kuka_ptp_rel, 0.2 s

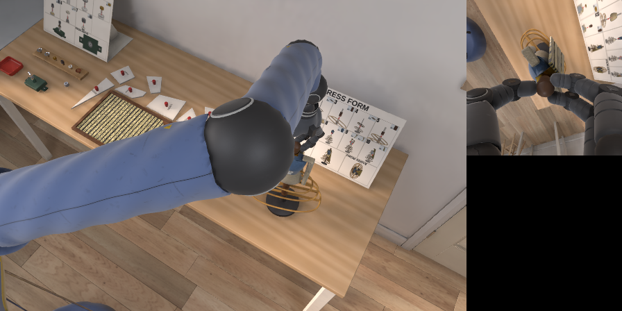R joints 36 123 -74 93 -56 24 149, 200 -1008 1132, 0 0 -100, 22 -98 0, 16, tips 0 -21 158, 15 18 160, -15 16 160. Torso joints 857. Base. Camera -327 -639 2087, 50 -17 -85, -32 -95 0

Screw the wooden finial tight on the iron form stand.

GRIP(17.4)
SET_thumb({thumb_x 0.0, thumb_y -8.6, thumb_z 3.8})
SET_index({index_x 0.0, index_y 7.5, index_z 2.7})
SET_middle({middle_x 0.0, middle_y 7.8, middle_z 3.0})
